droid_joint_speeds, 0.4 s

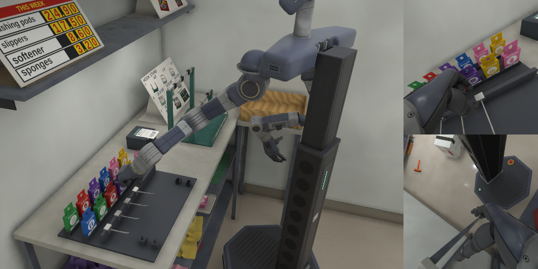R joints -18 -16 -14 90 -15 -109 -73, 147 -228 -22, -10 -90 -43, -49 42 -76, 96, tips 15 -12 123, 21 106 124, 4 106 125, -13 107 122, -28 104 102. L joints 22 49 84 77 -11 -86 -72, 368 568 88, 9 -19 -98, -90 -43 0, 18, tips 15 -24 124, 15 -70 125, 6 -43 74, -10 -40 66, -21 -39 59. Torso joints 672. Base. Camera -536 1167 944, 58 -64 -51, -74 -68 1

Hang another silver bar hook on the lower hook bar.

[0.00, 0.00, 0.00, 0.00, 0.00, 0.00, 0.00, 0.00, 0.000, 0.000, 0.000, 0.000, 0.000, 0.000, 0.000, 0.000, 0.000, 0.000, 0.000, 0.000, 0.000, 0.000, 0.000, 0.04, -0.09, 0.03, -0.17, 0.08, 0.16, -0.05, 0.82, 0.000, 0.000, 0.000, 0.000, 0.000, 0.000, 0.000, 0.000, 0.000, 0.000, 0.000, 0.000, 0.000, 0.000, 0.000, 0.000, 0.000, 0.000, 0.000]
